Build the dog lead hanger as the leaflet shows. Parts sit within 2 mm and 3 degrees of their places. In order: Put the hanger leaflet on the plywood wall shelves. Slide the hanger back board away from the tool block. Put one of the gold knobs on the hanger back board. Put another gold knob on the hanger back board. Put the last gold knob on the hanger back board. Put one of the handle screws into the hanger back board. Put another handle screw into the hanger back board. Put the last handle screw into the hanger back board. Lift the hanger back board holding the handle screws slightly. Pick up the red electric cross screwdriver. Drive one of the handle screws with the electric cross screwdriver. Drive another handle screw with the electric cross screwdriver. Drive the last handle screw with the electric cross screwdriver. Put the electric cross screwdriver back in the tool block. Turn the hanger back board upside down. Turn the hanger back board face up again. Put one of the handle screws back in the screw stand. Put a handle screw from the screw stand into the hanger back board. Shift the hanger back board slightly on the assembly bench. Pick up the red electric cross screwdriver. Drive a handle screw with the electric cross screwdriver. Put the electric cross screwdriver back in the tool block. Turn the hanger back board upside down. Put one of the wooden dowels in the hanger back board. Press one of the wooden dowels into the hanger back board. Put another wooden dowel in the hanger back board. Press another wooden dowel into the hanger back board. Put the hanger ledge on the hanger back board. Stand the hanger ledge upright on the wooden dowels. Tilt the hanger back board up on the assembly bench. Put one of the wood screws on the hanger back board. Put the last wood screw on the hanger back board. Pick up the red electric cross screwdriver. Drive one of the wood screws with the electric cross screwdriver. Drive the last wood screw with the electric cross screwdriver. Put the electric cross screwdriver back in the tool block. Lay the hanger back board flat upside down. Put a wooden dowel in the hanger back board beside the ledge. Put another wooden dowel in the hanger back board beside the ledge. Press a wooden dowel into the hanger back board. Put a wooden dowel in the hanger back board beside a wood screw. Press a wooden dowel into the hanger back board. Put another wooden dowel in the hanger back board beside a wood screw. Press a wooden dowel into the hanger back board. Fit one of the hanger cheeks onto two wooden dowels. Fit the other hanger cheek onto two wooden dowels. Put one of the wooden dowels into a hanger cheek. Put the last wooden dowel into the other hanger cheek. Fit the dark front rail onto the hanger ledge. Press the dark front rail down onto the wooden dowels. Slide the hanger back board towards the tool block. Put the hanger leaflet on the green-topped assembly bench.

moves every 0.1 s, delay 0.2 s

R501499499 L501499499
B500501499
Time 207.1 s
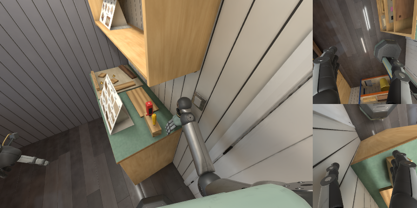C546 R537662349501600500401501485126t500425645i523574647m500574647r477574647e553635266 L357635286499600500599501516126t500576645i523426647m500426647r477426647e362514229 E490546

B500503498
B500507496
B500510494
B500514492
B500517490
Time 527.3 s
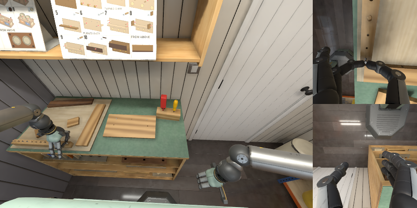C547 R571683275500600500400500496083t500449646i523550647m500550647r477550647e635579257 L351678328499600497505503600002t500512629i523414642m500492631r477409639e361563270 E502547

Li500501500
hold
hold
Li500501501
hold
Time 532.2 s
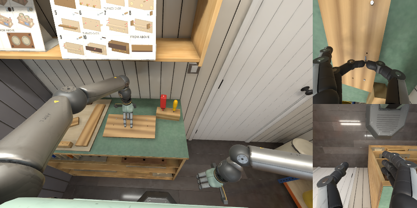C547 R570683275500600500400500496083t500449646i523550647m500550647r477550647e635579256 L450672376499600497505503600002t500512629i523418643m500492631r477410639e423570317 E502547

L498502499
L497504499
L497505500
L497505500
hold
hold
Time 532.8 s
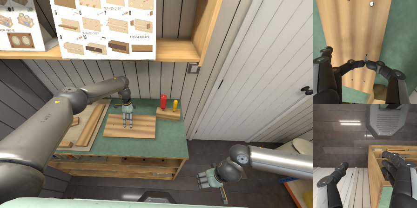C547 R570683275500600500400500496083t500449646i523550647m500550647r477550647e635579256 L449673377499600497505503600002t500512629i523418643m500492631r477410639e423571317 E502547

hold
hold
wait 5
L499500499
L500501500
L500502499
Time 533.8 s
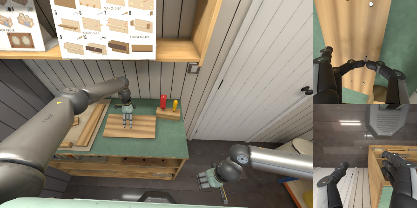C547 R570683275500600500400500496083t500449646i523550647m500550647r477550647e635579256 L449674377499600497505503600002t500512629i523418643m500492631r477410639e424571317 E502547

hold
L500501498
hold
L500501498
hold
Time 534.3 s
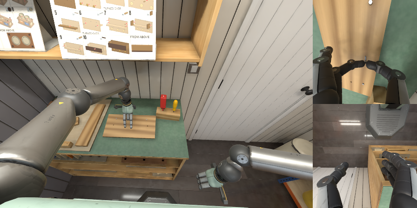C547 R570683275500600500400500496083t500449646i523550647m500550647r477550647e635579256 L449675377499600497505503600002t500512629i523418643m500492631r477410639e425572317 E502547

L500501499
hold
L500501498
hold
hold
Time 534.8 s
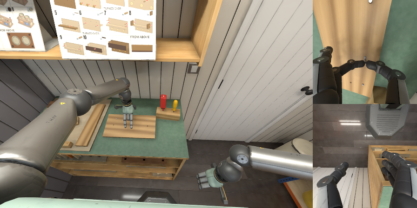C547 R570683275500600500400500496083t500449646i523550647m500550647r477550647e635579256 L449676377499600497505503600002t500512629i523418643m500492631r477410639e426573317 E502547

hold
hold
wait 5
L499500499
L499501498
L499501497
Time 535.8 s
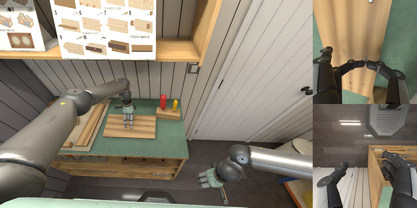C547 R570683275500600500400500496083t500449646i523550647m500550647r477550647e635579256 L449677377499600497505503600002t500512629i523418643m500492631r477410639e426573317 E502547

L499501497
L499502497
L499502496
hold
hold
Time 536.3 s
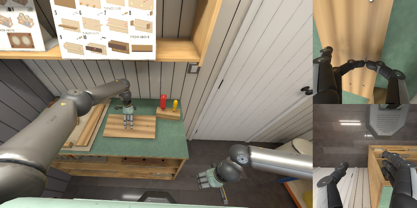C547 R570683275500600500400500496083t500449646i523550647m500550647r477550647e635579256 L449678377499600497505503600002t500512629i523418643m500492631r477410639e426574317 E502547

L499500498t500498499i500499499m500506496
hold
hold
Li500501500
hold
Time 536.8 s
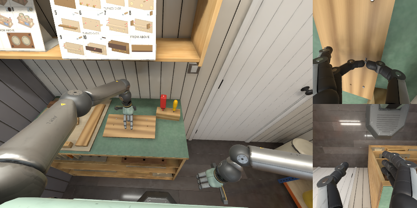C547 R570683275500600500400500496083t500449646i523550647m500550647r477550647e635579256 L449678377499600497505503600002t500512629i523417643m500492631r477410639e426574317 E502547

hold
Lt500499499m500503498
Lt500499500i500499500m500501500
Lt500501500m500499500
hold
Lt500502500m500498500
Lt500504500i500492495m500494500r500495496
Lt500505500i500487492m500493500r500494496
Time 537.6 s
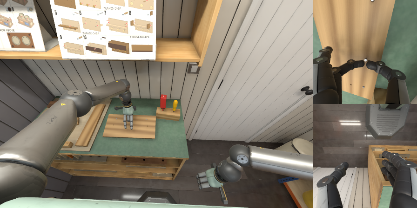C547 R570683275500600500400500496083t500449646i523550647m500550647r477550647e635579256 L449678377499600497505503600003t500512629i523417643m500492631r477410639e426574317 E502547

Li500487491r500496497
Lt500502500i500488491r500491493
Li500492493r500492493
L499494497i500494495
L499486495
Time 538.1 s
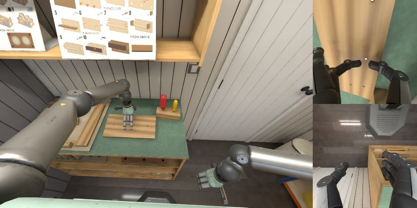C547 R570683275500600500400500496083t500449646i523550647m500550647r477550647e635579256 L449678377499600497505503600015t500517629i523402633m500485631r477403634e426574317 E502547

L496482495500502499500r500498498
L493486495501506499500
L490491495502510498500
L486495495502514498500e481491496
L483496496503516497500
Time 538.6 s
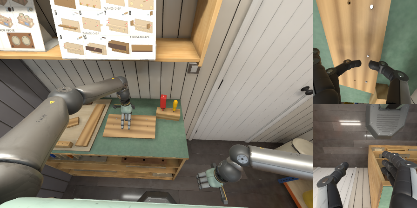C547 R570683275500600500400500496083t500449646i523550647m500550647r477550647e635578256 L448672375500600498511502599015t500517629i523398629m500484631r477398629e419570317 E502547

L482497495503518497500
L481498495503518497500
L482497496503518497500
L483497495504518497500
L483497495504518497500
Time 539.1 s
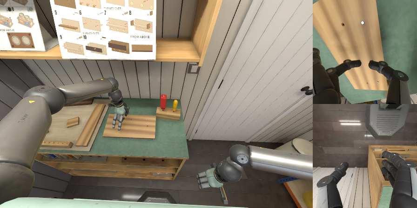C547 R571683275500600500400500496083t500449646i523550647m500550647r477550647e635578256 L439671373505600502541496591015t500517629i523398629m500484631r477398629e407566313 E502547

L483497495504518497500
L484497496504518498500
L484498496505518498500
L484498496505518498500
L483497495505518498500
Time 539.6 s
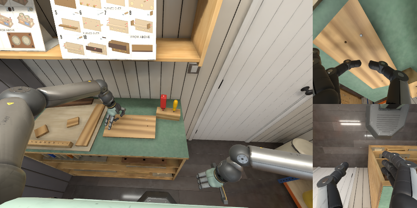C547 R571683275500600500400500496083t500449646i523550647m500550647r477550647e635578256 L431670372511599507569488571015t500517629i523398629m500484631r477398629e395563308 E502547

L484497496505518499500
L484497496506518499500
L484497496506518499500
L482498494506518499500
L481497495506518499500
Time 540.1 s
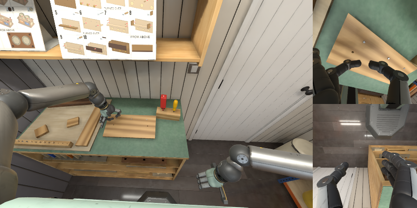C547 R571683275500600500400500496083t500449646i523550647m500550647r477550647e635578256 L423669370516598511587481546015t500517629i523398629m500484631r477398629e386560302 E502547

L481497495507518499500
L482496496507518500500
L482497495506516500500
L483497495506515500500
L487498496505512500500
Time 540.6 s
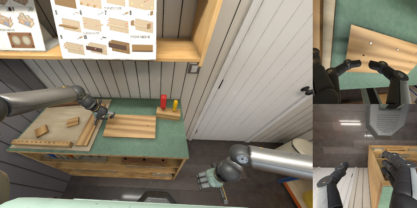C547 R571683275500600500400500496083t500449646i523550647m500550647r477550647e635578256 L412668368522596517597476508015t500517629i523398629m500484631r477398629e379558296 E502547

L491498497503509500500
L495498498502505500500
L497499499501502500500
hold
hold
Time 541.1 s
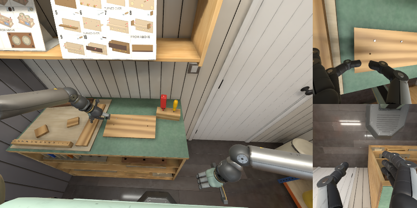C547 R571683275500600500400500496083t500449646i523550647m500550647r477550647e635578256 L407667367525595519597476490015t500517629i523398629m500484631r477398629e375557292 E502547

hold
L501499498
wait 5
L501499500
hold
hold
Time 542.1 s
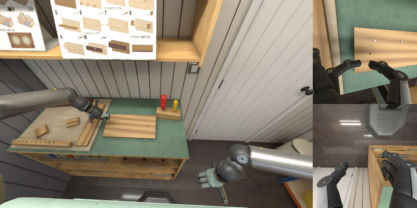C547 R571683275500600500400500496083t500449646i523550647m500550647r477550647e635578256 L407667367525595519597476490015t500517629i523398629m500484631r477398629e374557292 E502547

hold
Lt500502503i500501501m500498502r500501501
Lt500514512i500507506m500486511r500507506
Lt500532518i500518512m500464517r500518512
Lt500547515i500524515m500452514r500524515
Lt500544507i500521512m500457505r500522512
Lt500529500
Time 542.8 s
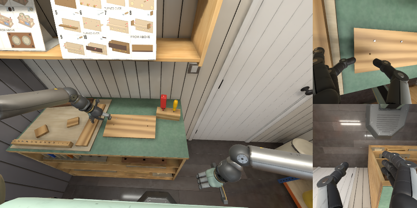C547 R571683275500600500400500496083t500449646i523550647m500550647r477550647e635578256 L407667367525595519597476490056t500535643i523409638m500462646r477409638e375557292 E502547

Lt500517497m500488498
Lt500508497i500503501r500502501
Lt500504498m500498499
R498499501500498500500 L500505499t500498499i500504500m500503499r500504500
R495499505501494500500 L500515498t500494499i500507500m500507499r500507500
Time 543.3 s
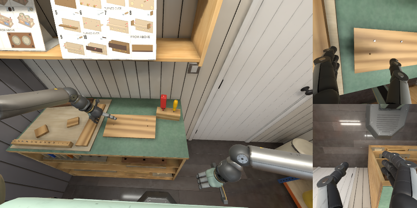C547 R571683275500600500400500496083t500449646i523550647m500550647r477550647e635578256 L407667367525595519597476490126t500574646i523426647m500426647r477426647e375557292 E502547

R491498511501489500500 L500520498t500491500i500510500m500509500r500510500
R487497515502485501500 L500518499t500490500i500510500m500510500r500510500
R484496517502483501500 L500512500t500491500i500510500m500510500r500510500
R484496516502482501500 L500505499500500500500t500492500i500510500m500511500r500511500
R484496516502482501500 Lt500494500i500511500m500511500r500511500
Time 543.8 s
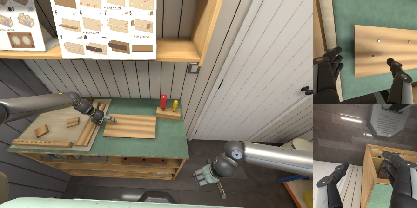C547 R566682280499600502402500478083t500449646i523550647m500550647r477550647e633580260 L407675367525595519597476490109t500564646i523438647m500438647r477438647e377561293 E502547

R484497517502482500500 Lt500494499i500504500m500505500r500504500
R483497518502482500500 Lt500494499i500504500m500504500r500504500
R483497517502482501500 Lt500497500r500502500
R484497517502482501500 Lt500486501i500511500m500511500r500511500
R485496517502482501500 Lt500501500i500501500m500501500r500501500
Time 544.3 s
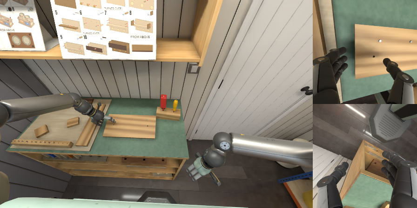C547 R557681290497600505415500447083t500449646i523550647m500550647r477550647e627583270 L407676367525595518597476490089t500555645i523448647m500449647r477449647e377562294 E502547

R484496518502482501500e488498518 Lt500499500
R484497517502482501500 Lt500502499
R484496517503482500500
R485496516503482500500
R485497516503482500500
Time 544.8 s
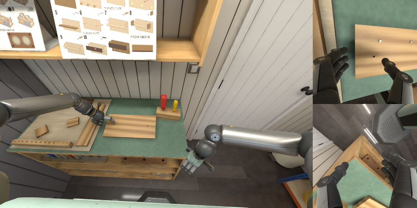C547 R549679299494600506436501424083t500449646i523550647m500550647r477550647e621583279 L407676367525595519597476490084t500552646i523451647m500451647r477451647e377562294 E502547

R485497516503482500500
R486497516503482500500
R486496516503482500500
R486497515503482500500
R486497515503482500500
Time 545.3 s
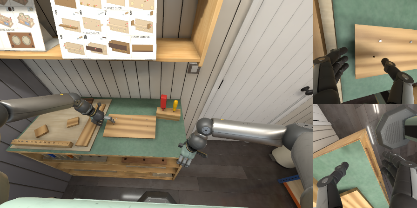C547 R541678309492599509465506406083t500449646i523550647m500550647r477550647e614583286 L407676367525595518597476490084t500552645i523450647m500450647r477450647e377562293 E502547

R486497515503482500500
R486496515503482500500
R486497515504482500500
R486497515504482500500
R487497515504482500500e487493512
